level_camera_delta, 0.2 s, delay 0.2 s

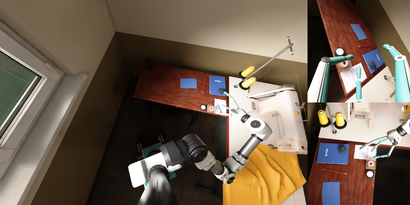R 531 866 321, -23 66 71, 87 -20 46, 87, tips 0 -27 200, 83 48 200, -23 14 200. Base. Camera 1765, 0 93 36, 100 0 0

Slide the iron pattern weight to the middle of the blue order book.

R581541567493510483501t500500501m500500500 B500500500
